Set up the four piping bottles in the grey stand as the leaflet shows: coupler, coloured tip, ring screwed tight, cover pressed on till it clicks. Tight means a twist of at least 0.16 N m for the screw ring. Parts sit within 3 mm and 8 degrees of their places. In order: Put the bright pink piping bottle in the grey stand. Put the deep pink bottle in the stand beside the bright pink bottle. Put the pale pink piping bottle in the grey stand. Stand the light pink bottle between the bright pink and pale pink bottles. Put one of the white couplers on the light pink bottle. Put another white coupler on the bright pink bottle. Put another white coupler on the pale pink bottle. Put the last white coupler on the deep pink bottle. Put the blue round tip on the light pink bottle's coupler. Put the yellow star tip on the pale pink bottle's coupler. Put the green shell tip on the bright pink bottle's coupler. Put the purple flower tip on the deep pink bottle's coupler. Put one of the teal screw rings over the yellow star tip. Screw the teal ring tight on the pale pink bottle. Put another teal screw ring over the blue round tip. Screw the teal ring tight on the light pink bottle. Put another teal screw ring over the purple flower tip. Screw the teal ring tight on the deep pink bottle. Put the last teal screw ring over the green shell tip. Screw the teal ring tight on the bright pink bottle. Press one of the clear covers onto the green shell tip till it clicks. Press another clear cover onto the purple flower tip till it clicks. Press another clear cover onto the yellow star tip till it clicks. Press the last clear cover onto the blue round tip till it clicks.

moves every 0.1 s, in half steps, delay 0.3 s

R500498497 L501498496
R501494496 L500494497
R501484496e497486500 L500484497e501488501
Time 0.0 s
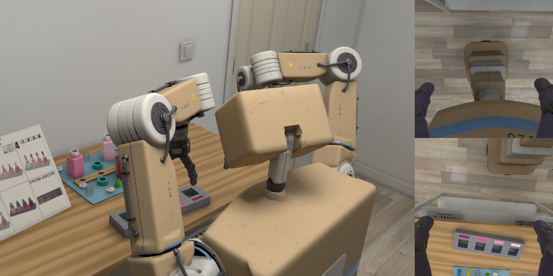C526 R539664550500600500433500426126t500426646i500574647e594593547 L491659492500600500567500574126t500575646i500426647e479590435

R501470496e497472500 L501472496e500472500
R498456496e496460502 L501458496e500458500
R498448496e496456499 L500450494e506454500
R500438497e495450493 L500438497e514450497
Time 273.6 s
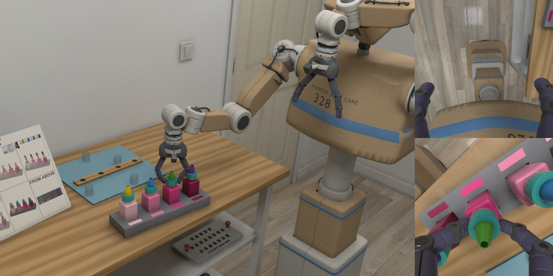C526 R487716599500600501400500505032t500476645i500524646e540672639 L590629570500600500429500571126t500575646i500426647e650558558

R504496501500616500500
R504496501499618501500
R503496500501618501500
R504496501501614501500
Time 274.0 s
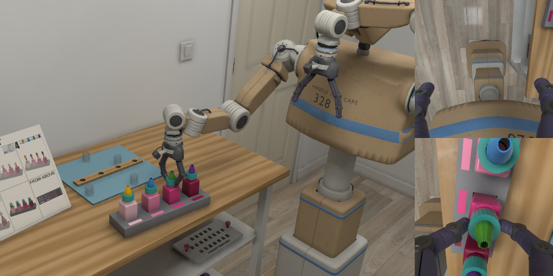C526 R487716599500600500436500577032t500476645i500524646e538670639 L590629570500600500429500571126t500575646i500426647e650558558

R504496501500616500500
R503496503500616500500
R504496501501598499500
R504496501503572500500
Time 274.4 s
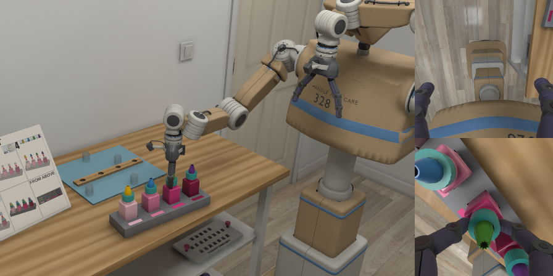C526 R487717599500600500513500599032t500476645i500524646e536667637 L590629570500600500429500571126t500575646i500426647e650558558

R504496501501560501500e499488486
R504494501501556501500
R506494503500556500500e500496494
R504496501500554500500
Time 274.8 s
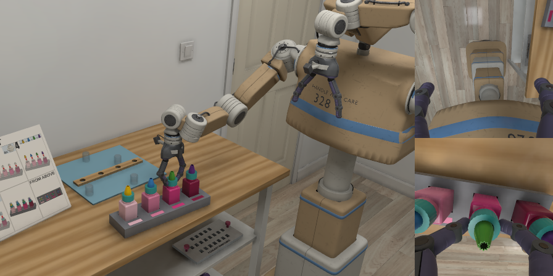C526 R487717599501600500574500568032t500476645i500524646e535663633 L590629570500600500429500571126t500575646i500426647e650558558

R504496501500496500500e501496496
Re501496496
hold
hold
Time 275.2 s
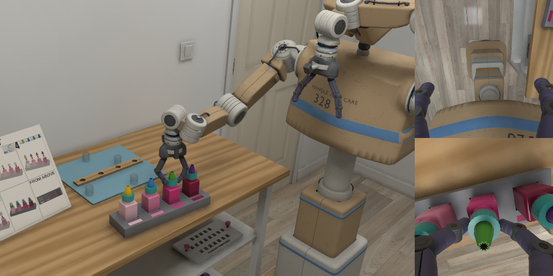C526 R487717599500600500594500534032t500476645i500524646e535662632 L590629570500600500429500571126t500575646i500426647e650558558

hold
R506494503500502500500t500521492i500468487
R506494503500504500500t500509497i500486496
R504496501500506500500t500499500i500501500e503502500
R506496500500500500500t500497500i500502500e503506503
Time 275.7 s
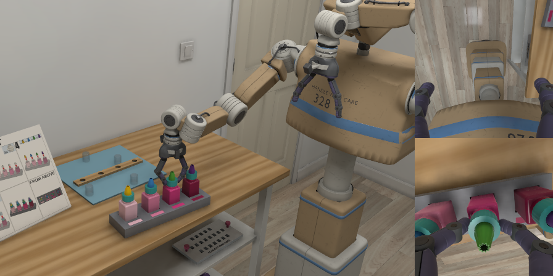C526 R487717599500600500589500545032t500476645i500524646e535662632 L590629570500600500429500571126t500575646i500426647e650558558

R504496501500466503500t500496500i500504500
R506494503499426504500t500493500i500506500
R506488503495404514500t500493500i500507500
R507482504490400526500i500504500
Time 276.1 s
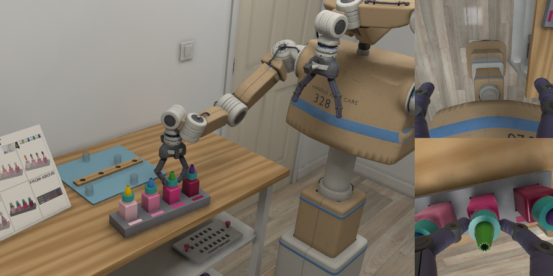C526 R487717599501600500590499543036t500474645i500527646e535663633 L590629570500600500429500571126t500575646i500426647e650558558

R509480505489398536500
R509480505492400539500
R507480504498404541500
R507480501503404547500
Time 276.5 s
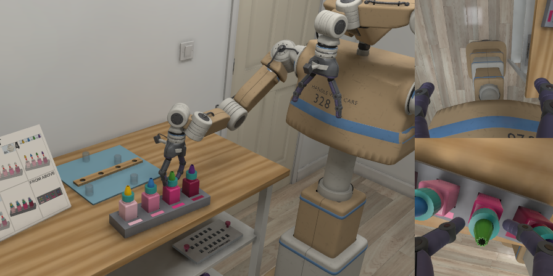C526 R487715599492600495550509586050t500467645i500533646e537671641 L590629570500600500429500571126t500575646i500426647e650558558

R507482501508408551500
R506478503511414550500
R504464504507446534500
R498450509502480515500
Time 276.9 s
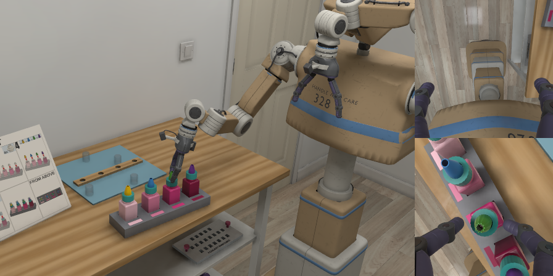C526 R487711600472594480480515597050t500466645i500533646e545682652 L590629570500600500429500571126t500575646i500426647e650558558

R479454529497508506500
R460470553496524504500
R448496572496534507500
R441514582496538510500
